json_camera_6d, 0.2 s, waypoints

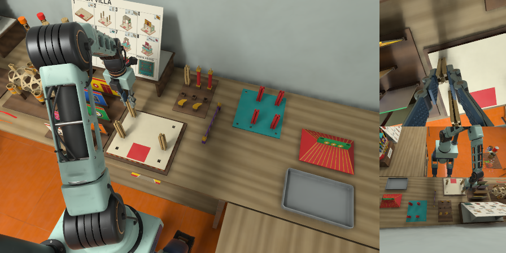R -253 -102 1058, 2 53 85, 95 26 -19, 19. Base. Camera 1745, -3 -53 -85
{"arm": {"position": [-0.253, -0.102, 1.058], "rotation": [0.317, -0.807, 0.499, 0.948, 0.257, -0.186], "gripper": 0.019}, "base": [0.000, 0.000, 0.000]}

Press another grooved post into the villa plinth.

{"arm": {"position": [-0.252, -0.096, 1.067], "rotation": [0.316, -0.808, 0.496, 0.948, 0.257, -0.186], "gripper": 0.000}, "base": [0.000, 0.000, 0.000]}
